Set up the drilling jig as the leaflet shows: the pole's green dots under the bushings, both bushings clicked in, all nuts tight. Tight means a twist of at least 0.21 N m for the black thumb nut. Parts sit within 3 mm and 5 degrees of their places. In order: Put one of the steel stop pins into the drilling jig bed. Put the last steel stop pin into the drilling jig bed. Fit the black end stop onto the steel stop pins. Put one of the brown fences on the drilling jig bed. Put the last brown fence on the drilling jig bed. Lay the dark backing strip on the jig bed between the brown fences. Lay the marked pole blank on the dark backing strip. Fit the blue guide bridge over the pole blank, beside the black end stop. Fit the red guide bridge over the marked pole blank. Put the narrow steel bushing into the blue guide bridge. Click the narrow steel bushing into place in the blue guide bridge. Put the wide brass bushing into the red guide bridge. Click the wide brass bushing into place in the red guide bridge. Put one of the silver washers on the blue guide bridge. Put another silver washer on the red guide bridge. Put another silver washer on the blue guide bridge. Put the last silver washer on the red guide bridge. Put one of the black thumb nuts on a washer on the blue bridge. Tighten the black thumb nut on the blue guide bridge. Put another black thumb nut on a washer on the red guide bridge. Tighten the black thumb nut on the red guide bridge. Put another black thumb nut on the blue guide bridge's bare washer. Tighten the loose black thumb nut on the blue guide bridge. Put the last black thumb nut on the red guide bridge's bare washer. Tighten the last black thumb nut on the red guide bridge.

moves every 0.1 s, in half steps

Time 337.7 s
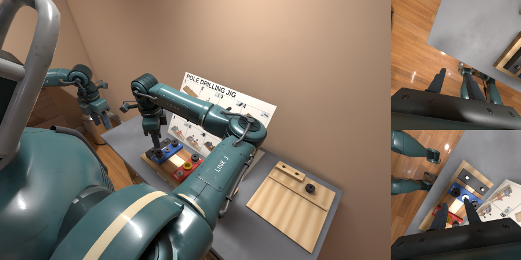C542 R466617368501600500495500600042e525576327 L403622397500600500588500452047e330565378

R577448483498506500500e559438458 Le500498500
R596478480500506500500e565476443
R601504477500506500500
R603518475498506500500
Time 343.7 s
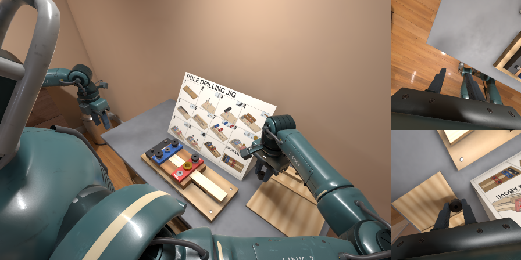C542 R554636341500600500453500588027e558577267 L403622397500600500588500452047e330565378

R430490506500464500500
R430490506500464500500
R430490506500466502500
R428490507500466502500
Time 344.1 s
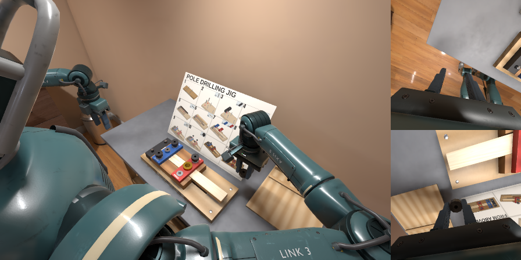C542 R536634343500600500428500570027e557578271 L403622397500600500588500452047e330565378

R428490507498464500500e497496534
R428492505498464500500e494496540
R430490506500466500500e492500539
R430490506500466500500e492502539
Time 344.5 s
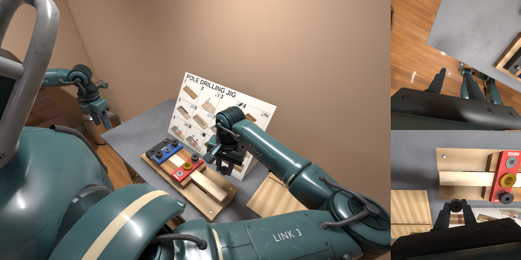C542 R522632344500600500414500551027e556577279 L403622397500600500588500452047e330565378

R430490508500464500500e489500545
R430492508500464502500e487500547
R430490508500464502500
R430490506500466500500
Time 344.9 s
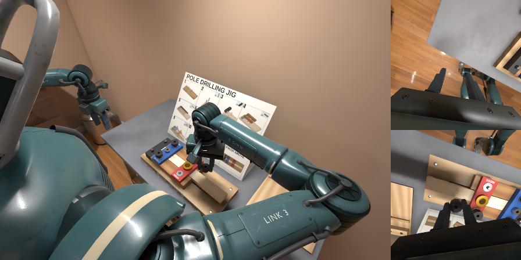C542 R504629346500600500402500522027e553577290 L403622397500600500588500452047e330565378

R434490506500468500500
R459494504500480500500
hold
hold
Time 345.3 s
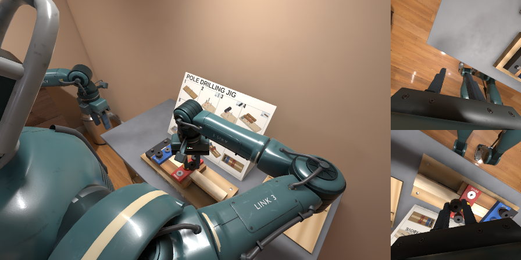C542 R495628347500600500400500506027e550577297 L403622397500600500588500452047e330565378

hold
R469496503500486500500
R443492505500470500500
R445492506500472500500
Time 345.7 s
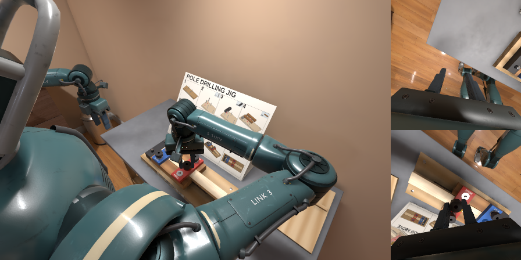C542 R489627348500600500400500495027e547577302 L403622397500600500588500452047e330565378

R459494504500472500500
R480496501500444500500
R494500501500412500500
R500500500500398500500
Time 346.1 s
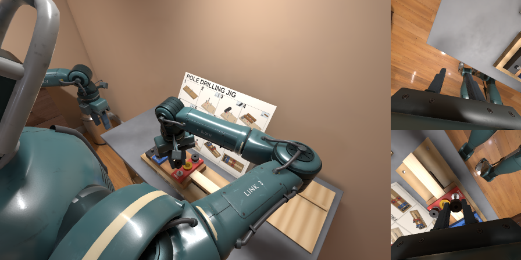C542 R483626348500600500411500454027e545577307 L403622397500600500588500452047e330565378

R500500500500394500500
R500500500498394500500
R500500500498394500500
R500500500500396500500e502492498
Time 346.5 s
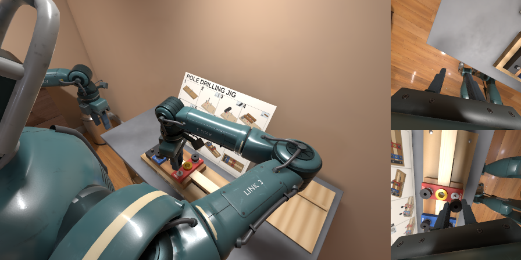C542 R483626348500600500473500404027e544576307 L403622397500600500588500452047e330565378

R502500500500394500500
R502500500500394500500
R500500500500394500500
R500500500498394500500
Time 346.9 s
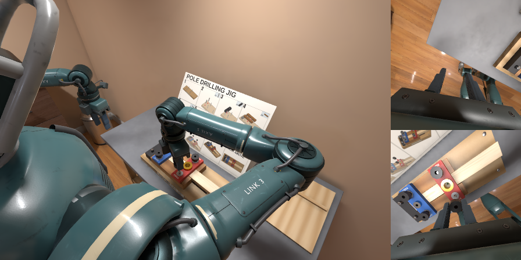C542 R483626348500600500551500414027e545575307 L403622397500600500588500452047e330565378

R500500500498394500500
R500500500500394500500
R500500498500394500500
R500500498500394500500
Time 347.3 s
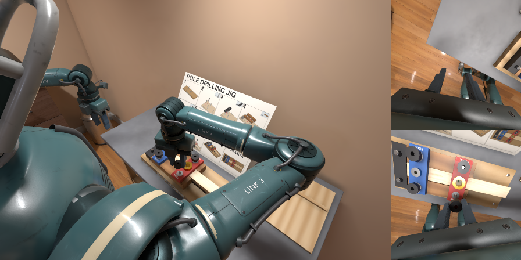C542 R483626348500600500598500478027e545574307 L403622397500600500588500452047e330565378

R500504500500400500500
R500518500500438500500
R498530500e498506502
R500522502
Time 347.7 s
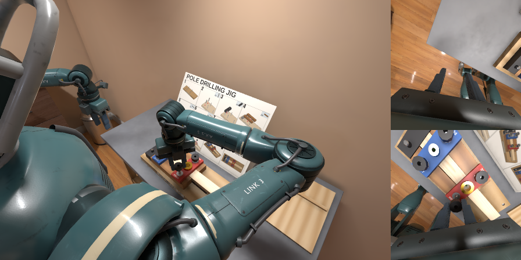C542 R483629348500600500597500526027e545575306 L403622397500600500588500452047e330565378

R500506502500500500500
hold
hold
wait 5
R500510502
